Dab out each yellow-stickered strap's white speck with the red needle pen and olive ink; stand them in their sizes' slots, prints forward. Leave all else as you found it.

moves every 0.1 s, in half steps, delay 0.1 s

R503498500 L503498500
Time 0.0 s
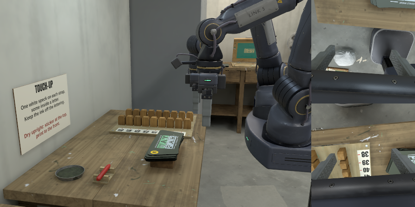C514 R541571522500600500479500402110e600471553 L536560442500600500521500598110e607468441

B503504500
B512513500
R500500500 L500500500 B523524500
B532533500
B535537500
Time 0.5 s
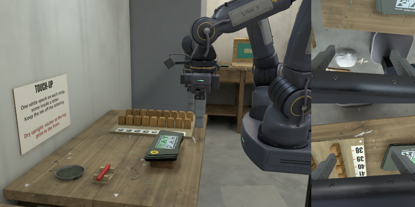C514 R533571517500600500479500402110e594471549 L528559436500600500521500598110e601468437

B532534500
B526528500
B515516500
hold
hold
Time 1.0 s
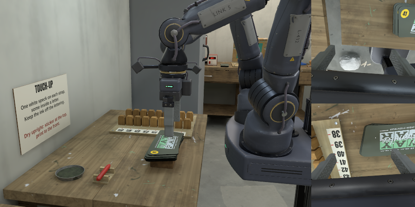C514 R516571505501600501479501402110e576471537 L511560425501600500521500598110e584468424

hold
hold
hold
hold
hold
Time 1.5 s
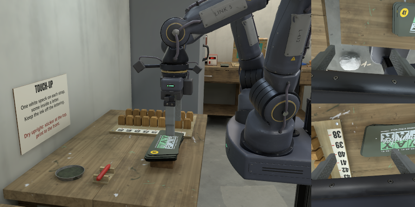C514 R517571506501600500479501402110e576471537 L512560425500600500521500598110e583468424

R504498507500508500474 L495502504502494496460
R501498514500518497500 L487508503505486491460
R501498520502528496500 L477514504508478488460
R503496526502534493500 L471516506510474484500
R505496527502536493500 L471518506512472483460
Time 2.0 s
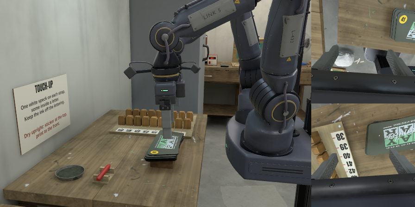C514 R517571509503600501464502407096e576471537 L508562426507600505509494599089e576469424

R503496529503536495500 L468518506512470483464
R505496527503536495500 L468516506512470483500
R505496527502536493500 L468516506512470483500
R505496527502536493500 L470516507512472483500
R505496527502536493500 L470516507512472483500
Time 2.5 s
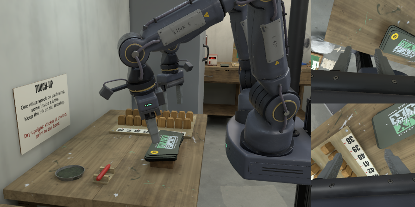C514 R517570516510600501435507425084e575471537 L499567427521596520479484596046e557474422

R505496527502536493500 L468516506512472483500
R502496527503536495500 L467516507512470483500
R502496527503538495500 L465516508512470483500
R503496526502538493500 L467516507512472483500
R503496526502536493500 L467516507512470483500
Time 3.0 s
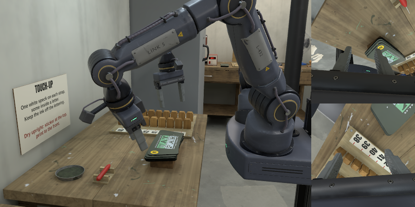C514 R517569524516599499412514455084e574471538 L488572429530587539448480583046e539485420

R503496526502536493500 L465516508512470483500
R503496526503536495500 L465516508512472483500
R503496526503536495500 L467514507512472483500
R505496527502538493500 L464516507512470483500
R502496527502536493500 L464516507510470484500
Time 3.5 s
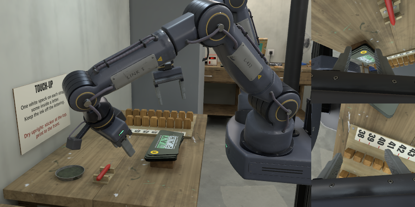C514 R518568530521598495403520485084e574471538 L479577430531577555426483565046e530495417

R502496527502536493500 L464516507512470483500
R503496526503536495500 L464514507512470483500
R503496526503536495500 L462514508512470483500
R503496526502536493500e493504495 L462514508512470483500
R502496524502536493500 L464514507512472483500
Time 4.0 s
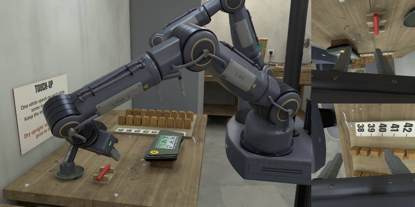C514 R518567537524596489406526523084e572472539 L467582432524564572408493538046e520511414

R502496522502532496500 L467512504510474484500
R503496519502526496500 L475508505508480488500
R503498513500516497500 L485506504505486493500
R504498507502508499500 L491502502
R503498503
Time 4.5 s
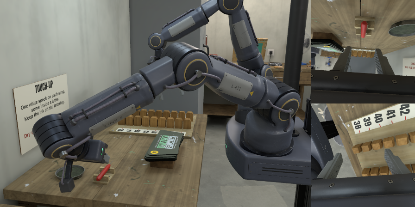C514 R518567541525596485414529542084e571472539 L460584432518557580402500522046e517519412

hold
L504498502500500500500
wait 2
R504498502 L504498502
R505498503 L505496503
hold
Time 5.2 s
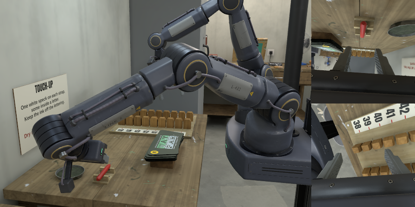C514 R518567541525596486414529542084e571472539 L461584432518557580402500522046e517519412

hold
hold
L506514513500500500485
L512530527
L514540535
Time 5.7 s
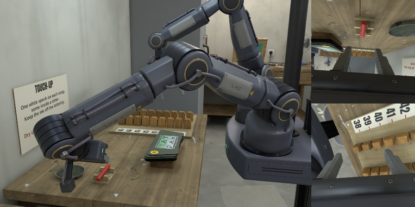C514 R518567541525596486414529542084e572472539 L461585433518557580402500522046e517518412

L513542538
L511538532
L509530524
L507524518
L504518515
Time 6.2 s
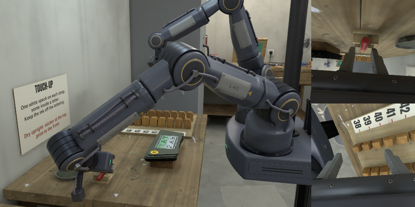C514 R518567541525596486414529542084e572472539 L464596442518557580402500522031e516519414

L502508509
L503502503500498500500
L503498500
L503498500498500501470
hold
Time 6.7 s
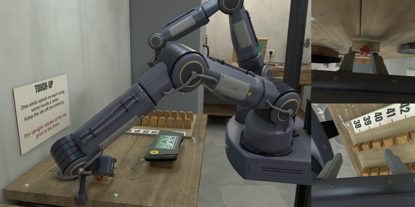C514 R518567541525596486414529542084e572472539 L464599443517557580402500521031e516520414

L501496502500500500500
hold
L503498500
hold
hold
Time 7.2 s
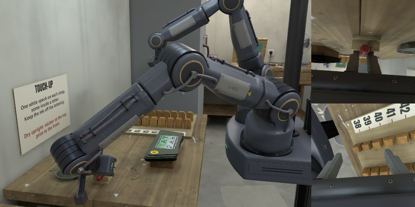C514 R518567541525596486414529542084e572472539 L464599443517557580402500521012e516519414

hold
L501496502
L501478502
L498460501497500503500
L487460497488500505500
L475468492478500508500
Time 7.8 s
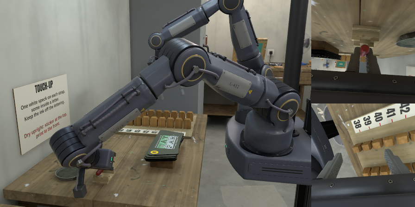C514 R518567541525596486414529542084e572472539 L463593443517561578402500521012e517515416

L463476489471498511500
L456478487467498514500
L454480486465498514500
L454480486465498514500
L456478487465498514500
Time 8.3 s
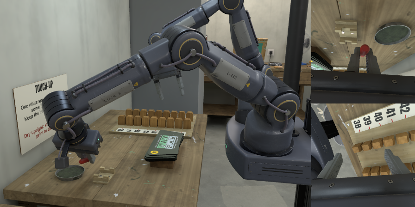C514 R518567541525596486414529542084e572472539 L452588440509581559402495521012e517509422

L456480485465498514500
L453492484466498512500
L454504486469498513500
L463518489476498509500
L475524492485500507500
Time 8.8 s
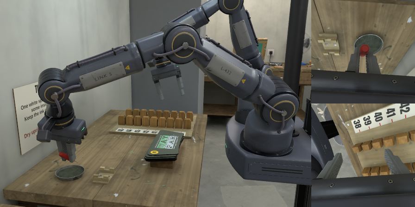C514 R518567541525596486414529542084e572472539 L439586435497595532403490521012e515507432

L488520495
L497504500498500501500
hold
hold
L503498500
L503504500
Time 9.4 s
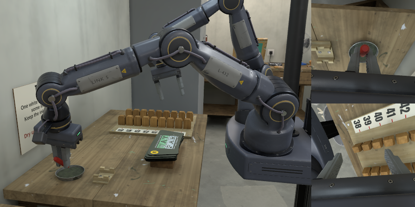C514 R518567541525596486414529542084e572472539 L437590434496596527403490521012e513509434

L503508503
L503508503
hold
L503502500
hold
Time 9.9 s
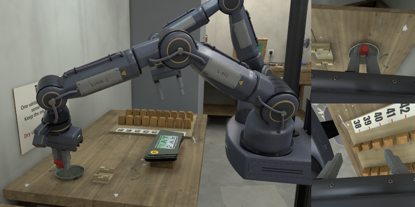C514 R518567541525596486414529542084e572472539 L437592434496596528403490522012e512510434

L501500502
L501500502
hold
hold
hold
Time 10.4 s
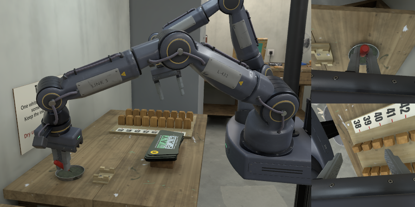C514 R518567541525596486414529542084e572472539 L437592434496596528403490521012e512511434

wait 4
L514480517497500500500
L524460535494500499500
L536444556492500499500
L547442573489498499500
L554450580487498497500
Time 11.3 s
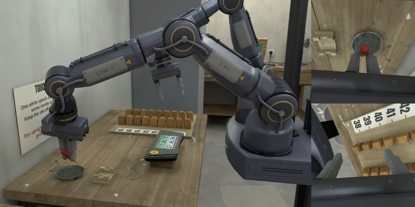C514 R518567541525596486414529542084e572472539 L442584443496597523403491522012e519497441

L557458588490500498500
L558462589490500498500
L560462591490500498500
L557462591487500497500
L557464588487500497500
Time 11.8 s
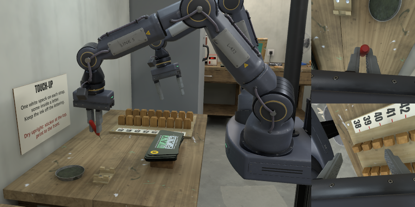C514 R518567542525596486414529542084e572472539 L456574465497599514403494522012e530485451

L558462589490500498500
L558462589490500498500
L556466586490500498500
L554468580490498498500
L540474561493498498500
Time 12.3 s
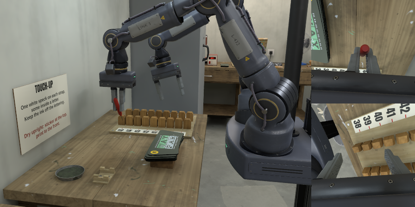C514 R518567542525596486414529542084e571472539 L471564489499600504402498522012e541477462

L527482542496500498500
L515490521
hold
hold
hold
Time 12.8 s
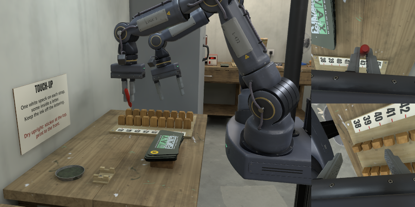C514 R518567542525596486414529542084e571472539 L477560499500600500402500521012e544476467

hold
hold
L502500499
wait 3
L518506493503500500500
L537514485506502501500
L558520476508502501500
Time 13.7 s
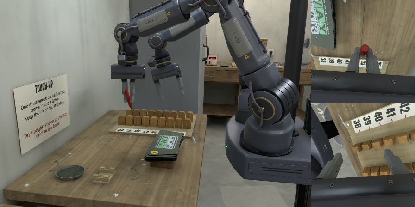C514 R518567542525596486414529542084e571472539 L478561498500600501402500521012e545475466

L571526470510502500500
L578530466513502500500
L581530466514502499500
L580530468513502497500
L575530469512502498500
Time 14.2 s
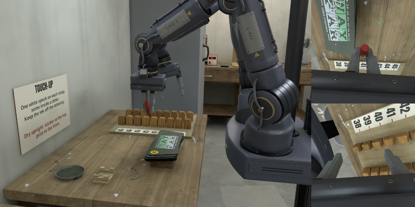C514 R518567542525596486414529542084e571472539 L497569490500599512403498523012e556469452

L564530473509502498500
L550528479504502499500
L538526484503500500500
L527520488
L515510496
